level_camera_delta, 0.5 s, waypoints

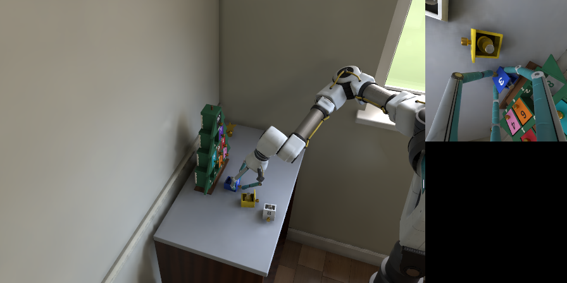R 96 1105 1048, -34 93 16, -84 -37 40, 36, tips 0 -14 199, 25 14 201, -26 14 201. Base. Camera 1912, -1 64 77, 100 1 0

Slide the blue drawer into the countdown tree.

R490318520500492500485t500502499i476495494m525496494 B500500500
